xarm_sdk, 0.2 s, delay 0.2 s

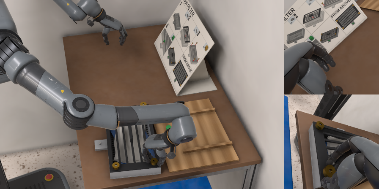R 456 -511 63, 0 -1 -100, -58 81 0, 23, tips 17 24 123, 25 64 124, 6 62 124, -13 40 66. L 573 132 155, -1 2 -100, -95 33 2, 46, tips 17 -16 124, 26 -78 125, 6 -78 125, -15 -78 121. Base. Camera -22 -1447 1307, 32 68 -66, 90 -43 -1
right.set_servo_cartesian([456.1, -510.8, 63.0, -179.8, -0.2, -144.3])
right.set_gripper_position(204)
right.move_thumb(17.0, 23.6, 123.3)
right.move_index(25.1, 64.5, 124.4)
right.move_middle(5.6, 61.9, 124.3)
right.move_ring(-13.1, 40.1, 66.4)
left.set_servo_cartesian([572.6, 131.9, 155.0, 179.1, 0.8, -109.0])
left.set_gripper_position(404)
left.move_thumb(17.0, -15.9, 123.6)
left.move_index(26.4, -77.9, 124.8)
left.move_middle(5.6, -78.1, 124.8)
left.move_ring(-15.4, -78.4, 120.7)
base.move(0.0, 0.0, 0.0)

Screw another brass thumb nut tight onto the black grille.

right.set_servo_cartesian([455.8, -510.0, 62.8, -179.8, -0.1, -190.0])
right.set_gripper_position(181)
right.move_thumb(17.1, 23.4, 123.3)
right.move_index(25.1, 65.5, 124.4)
right.move_middle(5.6, 54.5, 124.3)
right.move_ring(-13.2, 40.1, 66.5)
left.set_servo_cartesian([572.7, 131.5, 155.0, 179.1, 0.8, -109.0])
left.set_gripper_position(406)
left.move_thumb(16.9, -15.0, 123.8)
left.move_index(26.5, -78.1, 124.8)
left.move_middle(5.6, -78.6, 124.1)
left.move_ring(-15.2, -78.6, 120.7)
